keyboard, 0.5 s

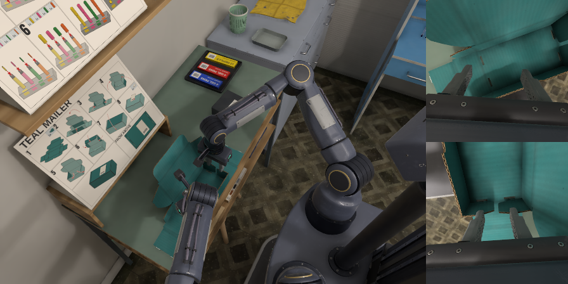R -31 1006 578, -1 100 2, -86 -2 51, 41. L -112 972 421, -24 91 33, 82 0 57, 80. Base. Camera 1928, -3 83 56, 100 4 0

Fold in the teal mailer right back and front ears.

R> s1 z2 L> a22 r4 s38 k1 e20 l1
